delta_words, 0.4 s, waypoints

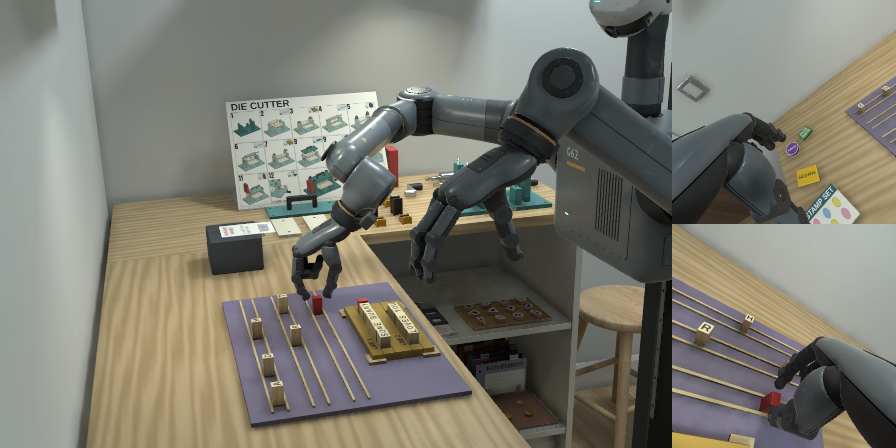R -57 576 1390, 0 100 -1, -100 0 7, 10, tips 17 28 123, 25 65 125, 6 44 74, -13 40 66. L 141 338 901, 0 100 0, 97 0 26, 96, tips 17 13 122, 29 -106 123, 6 -107 125, -18 -107 121. Camera 1449, -1 31 95, 100 4 0

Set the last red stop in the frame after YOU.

R down 11 near 1 close 9t500504500i500492500m500500500r500500500 L right 0
